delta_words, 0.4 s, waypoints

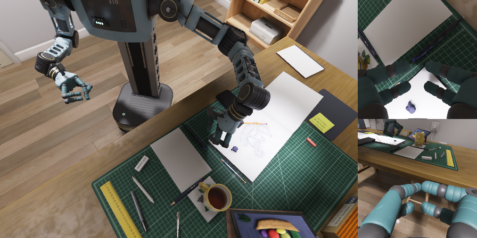R -350 590 423, 78 23 -58, -56 -13 -82, 0, tips 1 0 132, 19 13 106, -19 12 106, -19 -12 106. L 140 610 265, -41 89 -21, 3 24 97, 20, tips 19 18 109, 19 -18 109, -19 -18 109, -19 18 109. Camera 675, 3 87 49, 100 -3 0

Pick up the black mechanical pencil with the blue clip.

R right 0t500499500i500500500m500500501r500500501 L left 32 down 9 away 20 tipaway 1 cw 24 tipright 15 close 1t500500499i500500499m500500500r500500500
